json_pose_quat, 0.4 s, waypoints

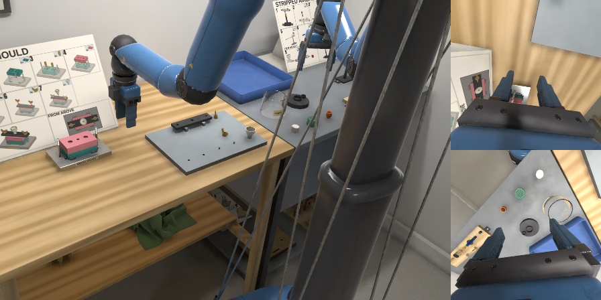R 486 -325 198, 0 0 -100, 30 96 0, 94. L 511 329 93, 0 0 -100, -98 -22 0, 50. Base. Camera -693 681 844, 71 -42 -56, -45 -89 10
{"right": {"position": [0.486, -0.325, 0.198], "rotation": [0.000, -0.150, -0.989, -0.002], "gripper": 0.094}, "left": {"position": [0.511, 0.329, 0.093], "rotation": [0.000, 0.781, -0.624, -0.001], "gripper": 0.050}, "base": [0.000, 0.000, 0.000]}

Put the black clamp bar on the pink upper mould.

{"right": {"position": [0.486, -0.324, 0.198]}, "left": {"position": [0.523, 0.180, 0.092], "rotation": [0.000, 0.778, -0.628, 0.000]}, "base": [0.000, 0.000, -0.001]}
